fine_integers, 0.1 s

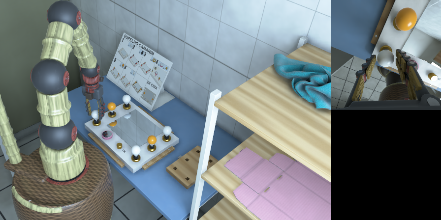R 451 135 104, 1 0 -100, 8 -100 0, 54. Base. Camera -645 -665 1307, 70 27 -66, 40 -92 5
45100,13524,10395,-31369,-1297,-84,5396,0,0,0

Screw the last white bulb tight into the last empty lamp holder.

45136,13538,10363,-31375,-1254,-75,3801,15,1,1
